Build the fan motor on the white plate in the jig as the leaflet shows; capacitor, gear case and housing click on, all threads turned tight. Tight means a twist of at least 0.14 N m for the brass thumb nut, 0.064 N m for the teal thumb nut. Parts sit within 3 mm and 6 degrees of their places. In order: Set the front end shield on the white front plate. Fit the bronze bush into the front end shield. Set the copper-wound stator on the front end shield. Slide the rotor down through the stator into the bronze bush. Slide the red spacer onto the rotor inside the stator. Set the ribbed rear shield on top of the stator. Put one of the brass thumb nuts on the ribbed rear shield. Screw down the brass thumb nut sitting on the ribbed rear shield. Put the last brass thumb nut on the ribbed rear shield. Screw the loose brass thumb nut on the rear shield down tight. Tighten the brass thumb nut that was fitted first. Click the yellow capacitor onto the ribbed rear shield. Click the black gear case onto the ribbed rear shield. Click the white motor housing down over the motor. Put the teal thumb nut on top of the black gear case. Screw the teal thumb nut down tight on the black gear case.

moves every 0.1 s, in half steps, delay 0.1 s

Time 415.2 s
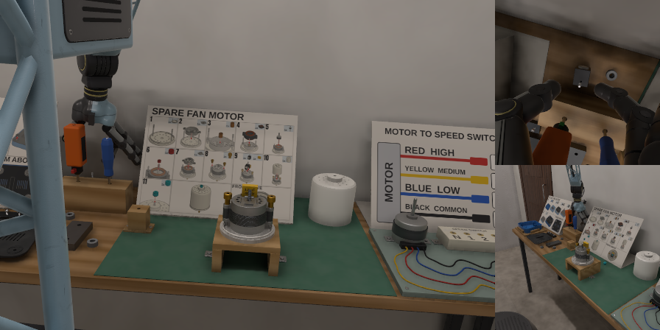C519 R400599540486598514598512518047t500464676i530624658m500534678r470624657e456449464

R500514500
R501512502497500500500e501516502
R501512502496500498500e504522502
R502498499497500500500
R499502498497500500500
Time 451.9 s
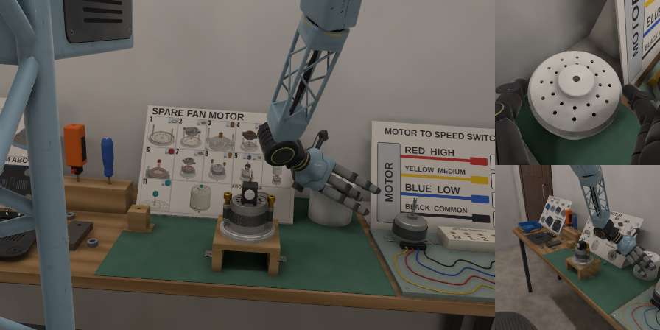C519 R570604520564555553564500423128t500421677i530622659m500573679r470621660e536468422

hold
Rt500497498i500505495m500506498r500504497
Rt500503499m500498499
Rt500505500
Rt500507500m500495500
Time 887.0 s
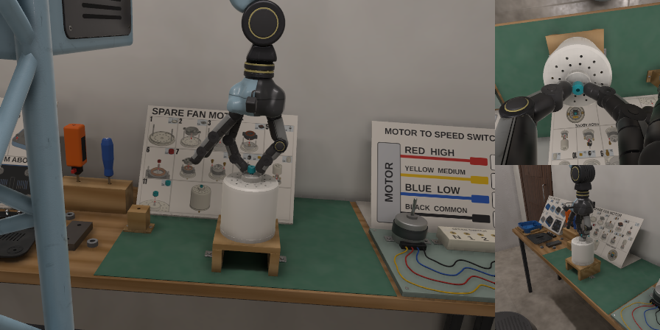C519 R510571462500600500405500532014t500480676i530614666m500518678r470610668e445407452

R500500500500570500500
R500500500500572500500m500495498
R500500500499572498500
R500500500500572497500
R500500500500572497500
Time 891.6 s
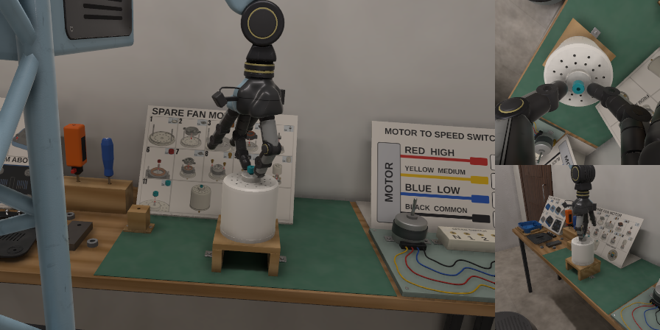C519 R510571462500600500432500574027t500474676i530623659m500524678r470624657e441410453

R500500500498414501500
R502500499501414502500
R497498500501412502500
R499498498500410500500
R500500500498410501500
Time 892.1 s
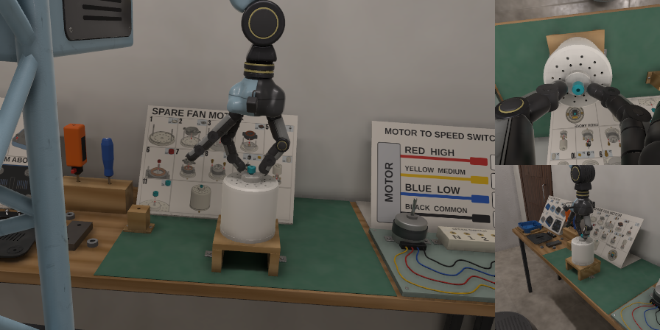C519 R510571462500600500400500501027t500474676i530623659m500524678r470624657e450404450

R500500500500408503500
R500500500501406502500
R502500499501404502500e551476478
R499500498498402501500
R500500500498400501500
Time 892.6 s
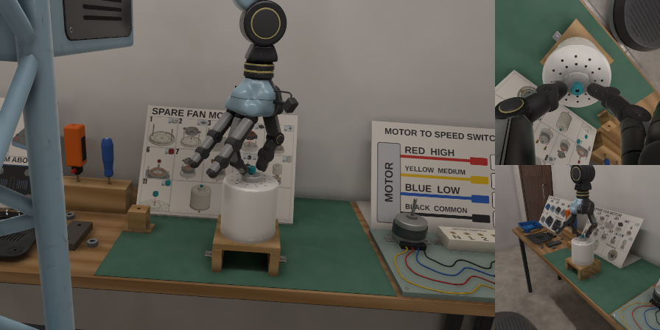C519 R510572461500600499435500424027t500474676i530623659m500524678r470624657e461399445

R500500500501396502500e561478471
R500498500501392502500
R502498499500392503500
R498500501500392503500
R498500501501392502500
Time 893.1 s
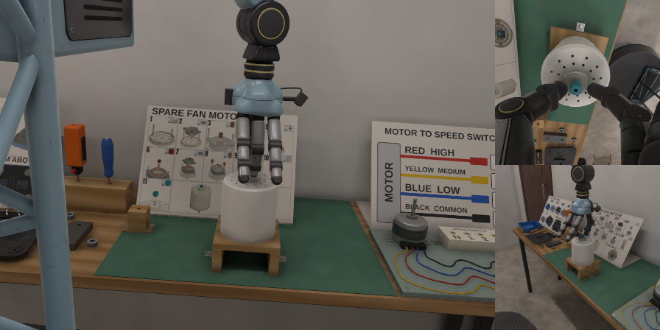C519 R511571462500600499528499404027t500474676i530623659m500524678r470624657e475395439

R502500499501420502500
R502500499501464502500
hold
hold
hold
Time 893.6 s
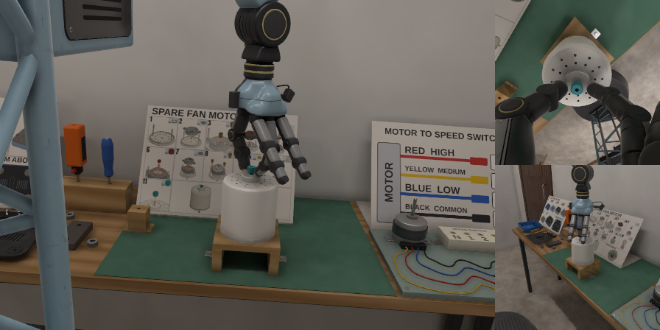C519 R511571462500600500561500421027t500474676i530623659m500524678r470624657e480394436

R499500498500500500500i500502498m500499500
R500500500t500504500m500496500
Rt500505500m500494500
Rt500505500m500494500
Rt500505500m500494500
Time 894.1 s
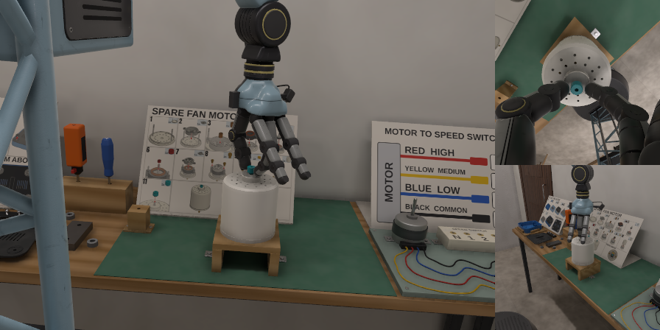C519 R511571462500600500561500421018t500478676i530622660m500519678r470624657e480394436

Rt500501500m500494500
Rm500498500
Rt500503499i500502498m500495498r500499501
Ri500499501r500496503
Rt500505499i500498502m500494498r500495504
Ri500497502r500495504
Rr500493505
Ri500498501r500493505
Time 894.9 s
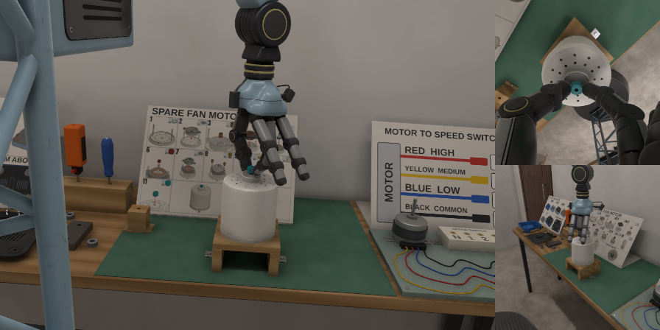C519 R511571462500600500561500421014t500479676i530617663m500516679r470618663e480394436

Ri500495504r500494504
Ri500494504r500496503
hold
hold
R499500498500504500500
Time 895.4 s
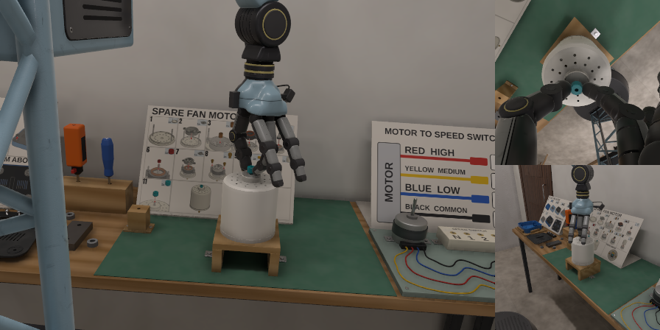C519 R511571462500600500561500421014t500479676i530611667m500516679r470611668e480394436

R499500498500514500500
R500500500500526500500
R500500500500530500500
R500500500500532500500
R500500500499532498500
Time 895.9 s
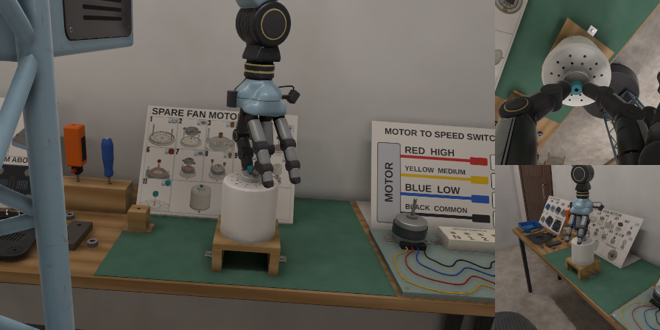C519 R511571461500600500542500409014t500479676i530611667m500516679r470611668e478394437

R500500500499530498500
R500500500500530500500
R500500500500532500500
R502500499500532500500
R500500500500530500500
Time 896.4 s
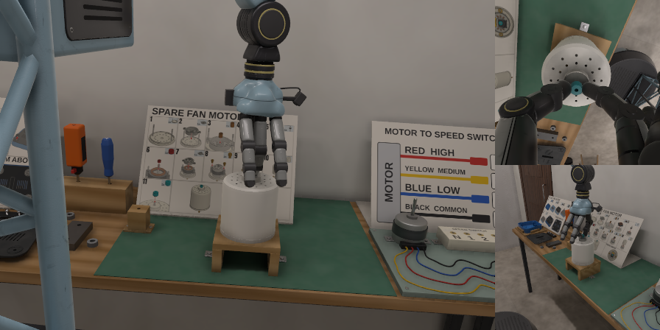C519 R511571461500600500514500401014t500479676i530611667m500516679r470611668e473395440

R500498500500530500500
R500498500499532498500
R500500500499532498500
R500500500500530500500
R501500502500530500500
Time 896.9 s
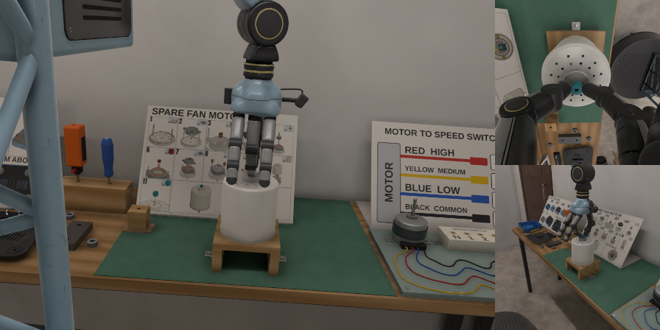C519 R510571462500600500486500401014t500479676i530611667m500516679r470611668e469397442

R501500502500532500500
R498500501500532497500
R500500500500528497500
R500498500500516500500
R500500500
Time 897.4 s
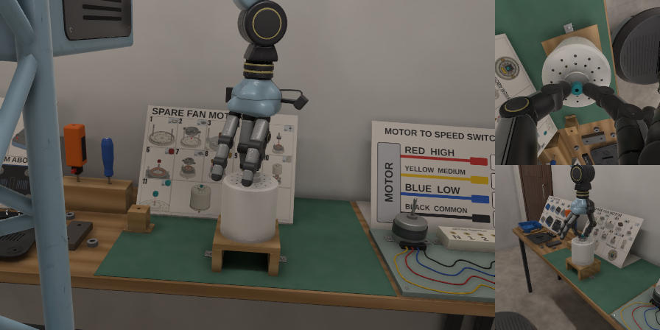C519 R510571462500600500462500408014t500480676i530611667m500517679r470611668e464398444

hold
R500500500500500500500
R500498500500508500500
R500500500500532500500
R500500500500558500500
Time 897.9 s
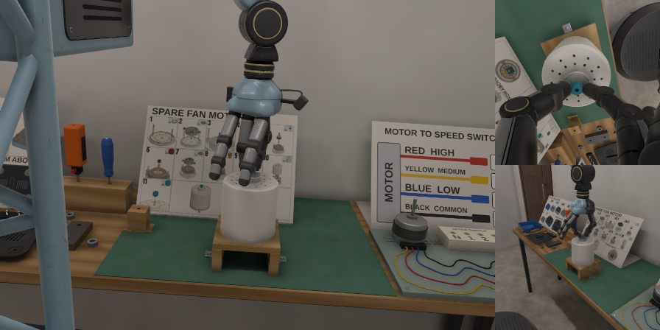C519 R510571462500600500453500412014t500480676i530611667m500517679r470611668e463398445

R500498500499570498500
R501498502500572497500
R501500502500572497500
R500500500500572500500
R500500500500572500500
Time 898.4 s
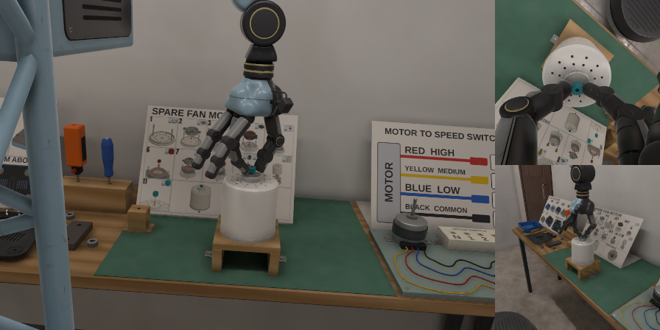C519 R510571462500600500409500459014t500480676i530611667m500517679r470611668e453403449

R501500502499572498500
R500500500499572498500
R500500500500570497500
R500500500500570497500
R500500500500572500500
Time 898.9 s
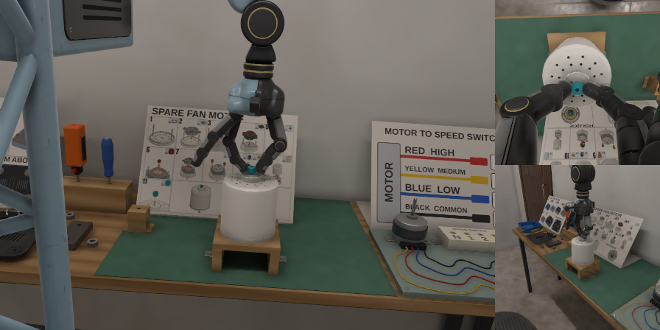C519 R510572462500600500403500524014t500480676i530611667m500517679r470611668e444408452

R500500500500572500500
R501500502500572500500
R500500500499570498500
R500500500500570497500
R501500502500572497500
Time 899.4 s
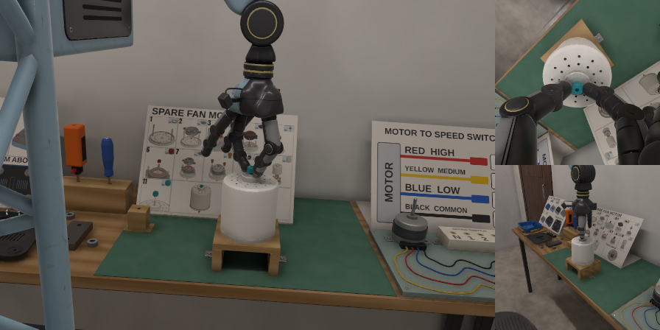C519 R510572462500600500438500579014t500480676i530611667m500517679r470611668e437413455

R500500500500572500500
R500500500500572500500
R500500500500572500500
R501500502499572498500
R501500502500570497500
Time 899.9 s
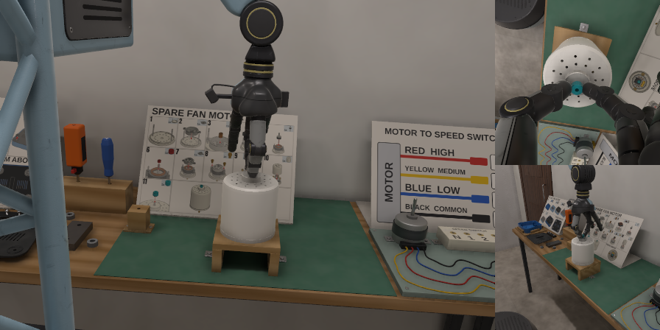C519 R510572462500600499501501600014t500480676i530611667m500517679r470611668e432417456

R501500502502570499500
R502500499500572500500
R502500499500572500500
R500500500500556500500
R500500500500528500500
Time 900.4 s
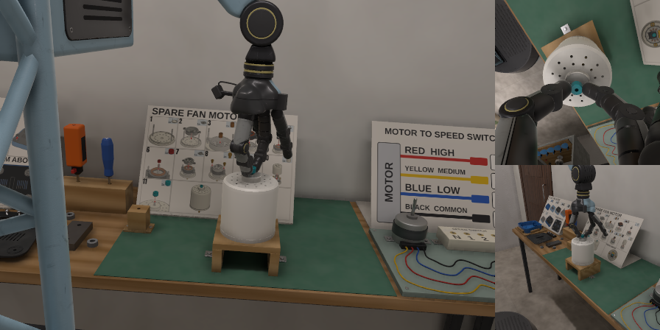C519 R510572462500600500556500583013t500479676i530611667m500516679r470611668e429420457

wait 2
Rt500502499m500496498
Rt500501500m500498500
Rt500499500m500501500
hold
Rt500499500m500501500
Rt500499500m500501500
Rt500497500m500503500
hold
Ri500503498m500503500r500503498
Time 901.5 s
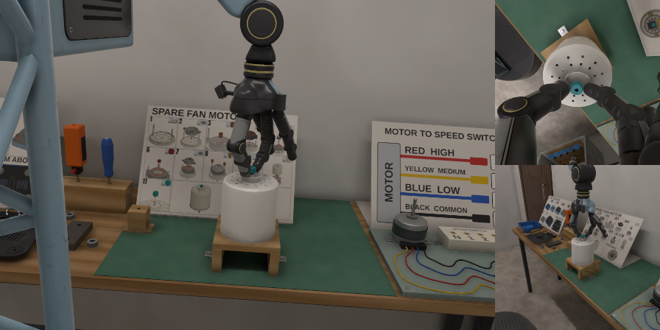C519 R510572462500600499561501579020t500476677i530611667m500520679r470611668e429421457

Rt500501499i500508494m500501499r500508494
Ri500510492r500510492
Ri500509493r500509492
Rt500501500i500506495r500507495
Ri500504497
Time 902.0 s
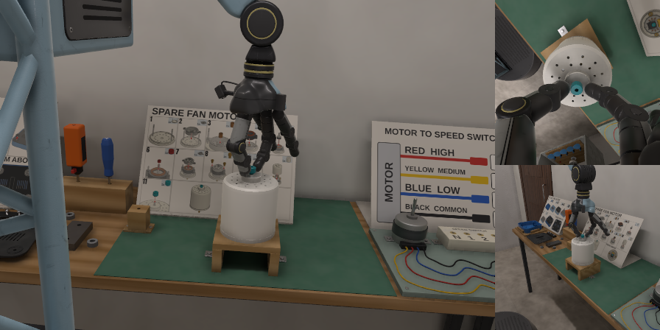C519 R510572462500600499561501579020t500477676i530622659m500521678r470622659e429421457

Rr500502498
hold
Rt500498500m500502500r500501499
Rt500496500m500503500
Rm500503500
Rt500498500
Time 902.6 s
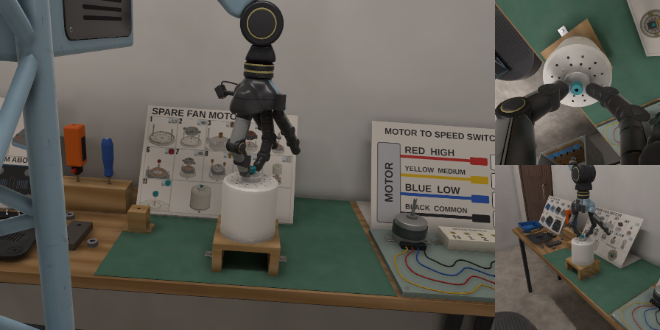C519 R510572462500600499561501579025t500474676i530624657m500523678r470625656e429421457

R502500499500494500500
R502500499500466500500e519484495
R503498498502436499500
R503498498502422499500
R500498497500418500500
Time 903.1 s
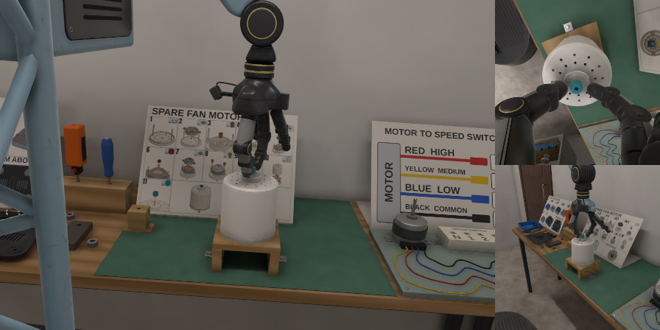C519 R511572462501600500527499596027t500474676i530624657m500524678r470625656e433417456

R499500498498416501500
R502500499498414501500
R500500500501416502500
R497500500501416502500
R499500498500416500500
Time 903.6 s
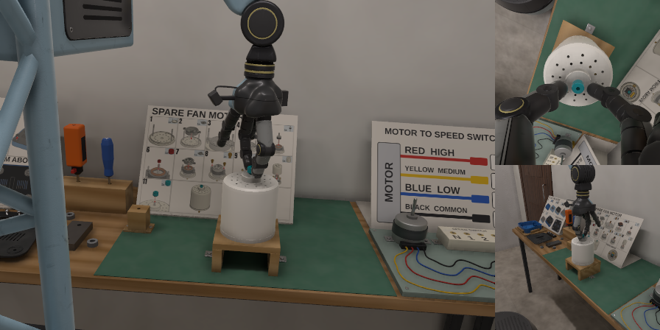C519 R511572462500600501458499591027t500474676i530624657m500524678r470625656e437413455

R500500500498416501500
R502498499500416500500
R500500500500414500500
R499500498500412500500
R500500500498412501500e536478488
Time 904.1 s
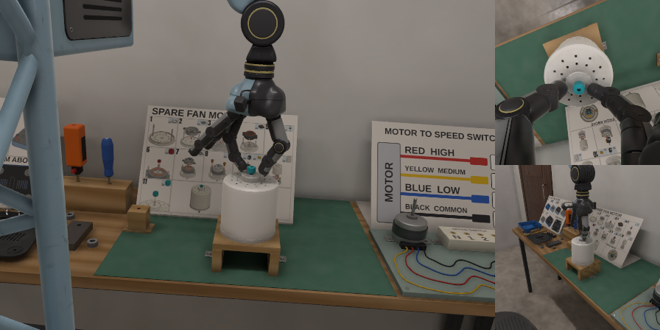C519 R510572461500600500403500526027t500474676i530624657m500524678r470625656e445408452

R500500500500414500500
R502500499500412500500
R499500498501410502500
R498498501500408503500
R500500500498408501500
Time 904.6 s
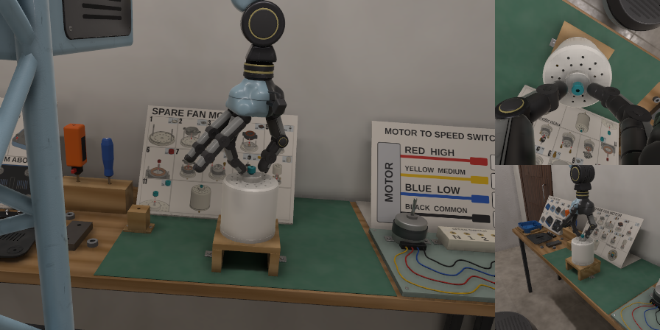C519 R510572461500600500416500446027t500474676i530624657m500524678r470625656e456402448

R500500500500406500500
R499500498501402502500
R500500497501398502500e558478473
R502498499500396500500e556480472
R500498500500394500500
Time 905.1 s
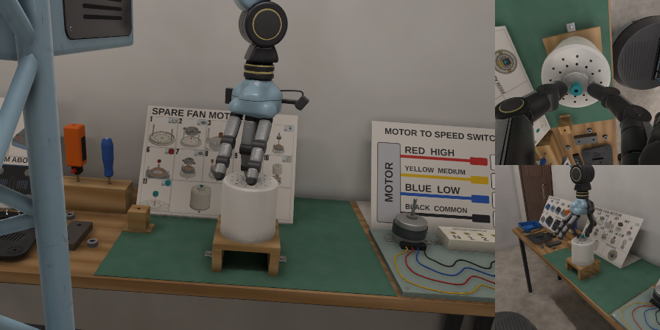C519 R511572461501600500492500400027t500474676i530624657m500524678r470625656e469396442

R498500501500392503500
R500500500500392503500
R500500500500422500500
R500500500500466500500
hold
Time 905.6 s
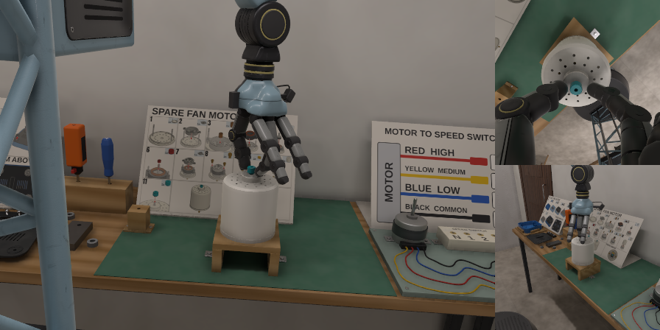C519 R511572461501600500563500422027t500474676i530624657m500524678r470625656e478394437

hold
hold
R500500500501502502500
R500500503
hold
